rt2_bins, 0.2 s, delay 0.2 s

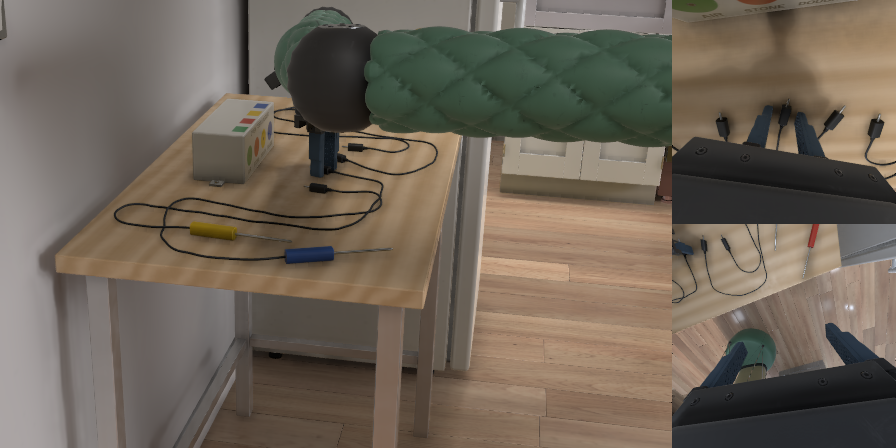R 580 -504 286, 0 0 -100, 0 -100 0, 110. L 786 -251 13, 0 0 -100, -20 -98 0, 32. Camera 306 1262 562, 27 -89 -38, -95 -30 2

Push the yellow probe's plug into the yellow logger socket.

0 128 128 128 128 128 128 0 128 128 128 128 128 128 255
